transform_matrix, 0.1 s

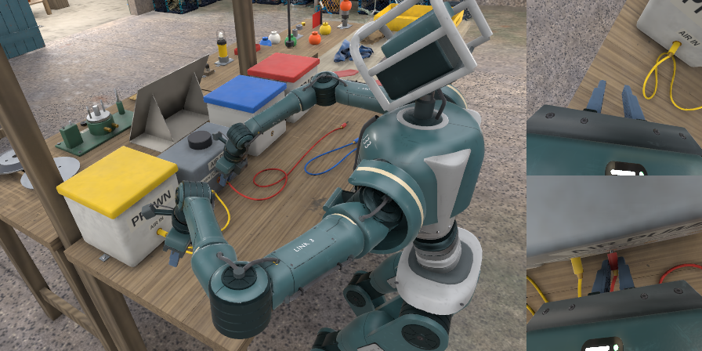R 599 1 58, 41 0 -91, 0 -100 0, 14. L 451 374 132, 36 11 -93, 31 -95 1, 30. Base. Camera -107 785 816, 47 -66 -58, -84 -53 -7
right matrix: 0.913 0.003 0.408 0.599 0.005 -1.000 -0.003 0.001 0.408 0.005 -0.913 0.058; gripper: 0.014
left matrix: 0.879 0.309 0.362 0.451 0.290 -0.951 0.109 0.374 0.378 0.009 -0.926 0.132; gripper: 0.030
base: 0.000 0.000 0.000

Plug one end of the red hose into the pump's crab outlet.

right matrix: 0.901 -0.006 0.433 0.622 -0.003 -1.000 -0.006 -0.004 0.433 0.004 -0.901 0.058; gripper: 0.000
left matrix: 0.881 0.309 0.359 0.453 0.290 -0.951 0.109 0.374 0.374 0.008 -0.927 0.130
